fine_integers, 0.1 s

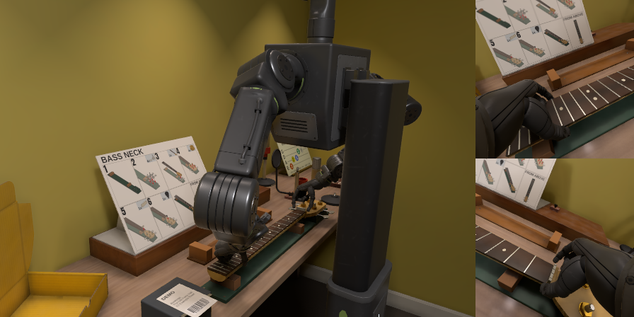R 215 -316 22, 0 36 -93, 100 3 1, 29, tips 13 11 104, 13 68 106, 6 37 62, -8 34 56, -18 33 49. L 197 126 5, 2 -44 -90, -100 -5 0, 34, tips 12 -9 105, 12 -72 106, 5 -38 53, -8 -36 47, -18 -35 43. Base. Camera -350 892 525, 56 -79 -24, -81 -59 3
21496,-31603,2220,-19920,-20513,-3833,2861,1279,1130,10438,1283,6811,10562,552,3692,6228,-793,3374,5574,-1812,3345,4922,19682,12647,474,20173,-19242,4634,3355,1224,-864,10463,1227,-7166,10554,550,-3793,5260,-818,-3565,4731,-1842,-3484,4275,0,0,0

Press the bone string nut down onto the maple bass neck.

21549,-31708,2698,-19920,-20513,-3845,2831,1275,1144,10440,1293,6725,10568,553,3694,6239,-793,3377,5590,-1806,3298,4966,19682,12633,545,20171,-19240,4620,1867,1392,-2180,10350,1406,-5572,10428,550,-3795,5251,-825,-3582,4730,-1816,-3486,4267,-4,10,6
